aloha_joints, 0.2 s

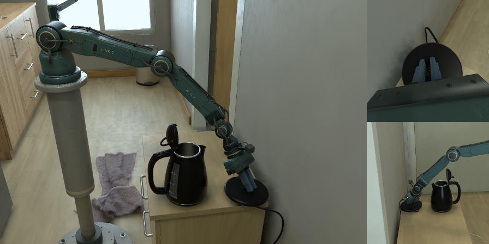R joints 16 98 44 23 6 -156, 623 -288 36, 35 -50 -79, -77 -64 6, 13. Camera 232 -1162 793, 15 87 -48, 99 -17 1
[0.274, 1.704, 0.771, 0.402, 0.111, -2.723, 0.12]

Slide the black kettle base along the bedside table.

[0.255, 1.685, 0.832, 0.439, 0.090, -2.646, 0.12]
